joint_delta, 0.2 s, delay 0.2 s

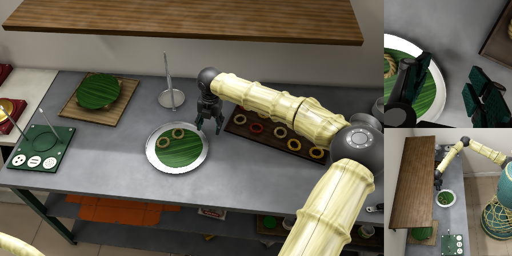R joints 108 33 65 90 -75 -75 63, 827 -136 64, 1 1 -100, -20 -98 -1, 60. Torso joints 516. Base. Camera 106 -189 958, 61 10 -78, 12 -99 -4

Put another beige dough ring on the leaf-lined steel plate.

R502573492486491483350500 B500500500
